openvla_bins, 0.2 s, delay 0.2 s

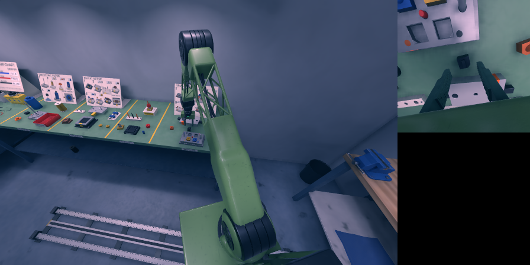R -86 -65 1161, 0 70 72, -100 -7 7, 56. Base. Camera 858, 0 -69 -72

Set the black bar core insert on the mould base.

128 130 129 128 128 128 136 128 128 128
